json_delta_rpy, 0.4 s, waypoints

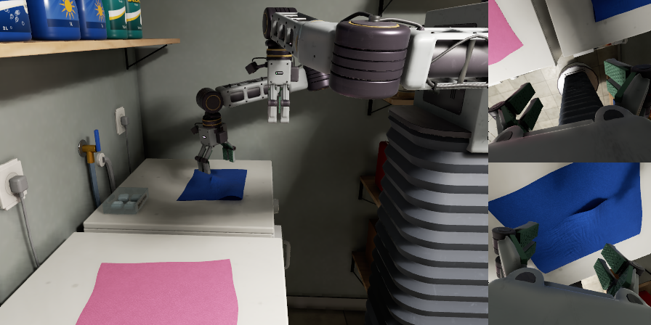R 702 -283 933, -7 -9 -99, -64 -76 12, 104. L 507 -30 1157, 0 0 -100, 0 -100 0, 112. Camera 538 931 1358, 6 -95 -32, -100 -6 0

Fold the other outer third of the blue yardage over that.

{"right": {"position": {"x": -38.1, "y": -33.7, "z": -7.9}, "rotation": {"roll": 5.1, "pitch": -3.2, "yaw": 35.5}}, "left": {"position": {"x": 0.1, "y": -0.2, "z": 0.1}, "rotation": {"roll": 0.0, "pitch": -0.1, "yaw": 0.0}}}
